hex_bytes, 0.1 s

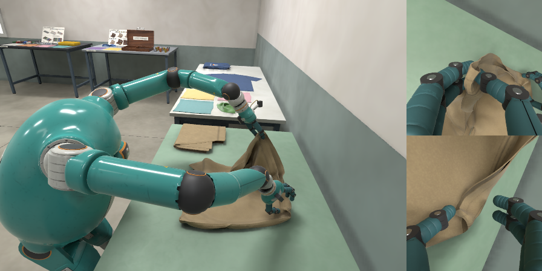R 318 636 726, 58 74 34, 64 -67 37, 50, tips 0 -34 145, 12 33 146, -12 33 146. L 261 468 953, 61 79 -3, 22 -21 -95, 0, tips 0 5 145, 12 -6 147, -12 -5 147. Base. Camera 1479, 1 45 89, 100 -3 0

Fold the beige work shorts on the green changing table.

7FA82381B800800800988800800800800800800800800800800800800800800800FFF800800800800800800800800800800800800
